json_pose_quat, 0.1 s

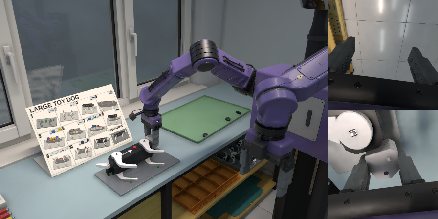R 377 -495 796, 0 0 -100, 1 -100 0, 48. L 492 151 1017, 0 0 -100, 0 100 0, 94. Base. Camera 1026 476 1461, -54 -73 -41, -80 60 -1
{"right": {"position": [0.377, -0.495, 0.796], "rotation": [0.000, 1.000, 0.003, 0.000], "gripper": 0.048}, "left": {"position": [0.492, 0.151, 1.017], "rotation": [0.000, 0.000, -1.000, 0.000], "gripper": 0.094}, "base": [0.000, 0.000, 0.000]}

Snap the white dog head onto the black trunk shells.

{"right": {"position": [0.377, -0.495, 0.787], "rotation": [0.001, 1.000, 0.003, -0.001], "gripper": 0.038}}
